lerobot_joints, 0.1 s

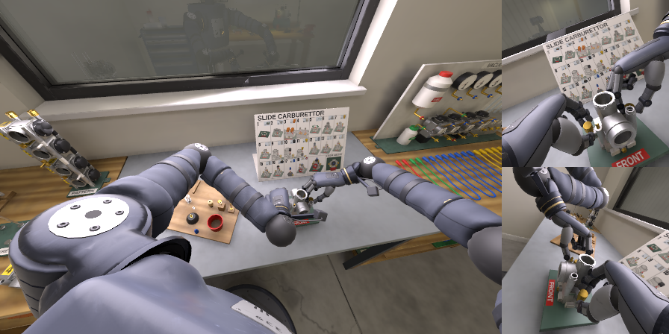R joints 78 10 -107 50 -29 70 96, 518 28 83, -33 15 -93, -26 93 25, 16, tips 14 30 124, 24 61 125, 6 61 125, -10 40 66, -21 39 60. L joints 61 29 -102 125 6 -112 139, 448 100 84, 40 -10 -91, -73 -64 -24, 17, tips 15 -31 124, 24 -63 126, 6 -62 125, -10 -40 66, -21 -39 60. Torso joints 722. Base. Head 32 48. Camera 117 42 632, 56 36 -74, 54 -84 0
{"right_j1.pos": 78.1, "right_j2.pos": 10.4, "right_j3.pos": -106.7, "right_j4.pos": 49.7, "right_j5.pos": -29.4, "right_j6.pos": 70.2, "right_j7.pos": 96.3, "right_grip.pos": 17, "right_thumb_x.pos": 14.3, "right_thumb_y.pos": 29.9, "right_thumb_z.pos": 124.5, "right_index_x.pos": 23.8, "right_index_y.pos": 60.9, "right_index_z.pos": 125.3, "right_middle_x.pos": 6.2, "right_middle_y.pos": 61.0, "right_middle_z.pos": 125.4, "right_ring_x.pos": -9.7, "right_ring_y.pos": 40.0, "right_ring_z.pos": 66.2, "right_little_x.pos": -21.0, "right_little_y.pos": 39.0, "right_little_z.pos": 59.8, "left_j1.pos": 60.8, "left_j2.pos": 29.5, "left_j3.pos": -102.4, "left_j4.pos": 125.4, "left_j5.pos": 5.9, "left_j6.pos": -112.2, "left_j7.pos": 139.1, "left_grip.pos": 17, "left_thumb_x.pos": 15.3, "left_thumb_y.pos": -31.0, "left_thumb_z.pos": 123.9, "left_index_x.pos": 24.4, "left_index_y.pos": -63.2, "left_index_z.pos": 125.8, "left_middle_x.pos": 6.0, "left_middle_y.pos": -62.0, "left_middle_z.pos": 125.3, "left_ring_x.pos": -9.7, "left_ring_y.pos": -39.9, "left_ring_z.pos": 66.4, "left_little_x.pos": -21.1, "left_little_y.pos": -39.1, "left_little_z.pos": 59.5, "t1.pos": 722.1, "forward.pos": 0.0, "left.pos": 0.0, "turn_left.pos": 0.0, "pan.pos": 32.4, "tilt.pos": 48.0}

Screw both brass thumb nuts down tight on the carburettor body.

{"right_j1.pos": 77.9, "right_j2.pos": 7.5, "right_j3.pos": -106.9, "right_j4.pos": 44.8, "right_j5.pos": -30.0, "right_j6.pos": 75.3, "right_j7.pos": 93.4, "right_grip.pos": 14, "right_thumb_x.pos": 14.6, "right_thumb_y.pos": 28.1, "right_thumb_z.pos": 124.3, "right_index_x.pos": 23.9, "right_index_y.pos": 58.0, "right_index_z.pos": 125.4, "right_middle_x.pos": 6.2, "right_middle_y.pos": 56.0, "right_middle_z.pos": 125.4, "right_ring_x.pos": -9.8, "right_ring_y.pos": 39.9, "right_ring_z.pos": 65.9, "right_little_x.pos": -21.2, "right_little_y.pos": 39.4, "right_little_z.pos": 59.3, "left_j1.pos": 64.1, "left_j2.pos": 25.9, "left_j3.pos": -105.2, "left_j4.pos": 123.4, "left_j5.pos": 11.7, "left_j6.pos": -114.7, "left_j7.pos": 145.8, "left_grip.pos": 12, "left_thumb_x.pos": 15.2, "left_thumb_y.pos": -32.8, "left_thumb_z.pos": 124.4, "left_index_x.pos": 23.3, "left_index_y.pos": -62.5, "left_index_z.pos": 125.7, "left_middle_x.pos": 6.0, "left_middle_y.pos": -58.2, "left_middle_z.pos": 125.3, "left_ring_x.pos": -9.8, "left_ring_y.pos": -39.9, "left_ring_z.pos": 66.4, "left_little_x.pos": -20.9, "left_little_y.pos": -39.1, "left_little_z.pos": 59.6, "t1.pos": 722.7, "forward.pos": 0.0, "left.pos": 0.0, "turn_left.pos": 0.0, "pan.pos": 32.4, "tilt.pos": 48.0}
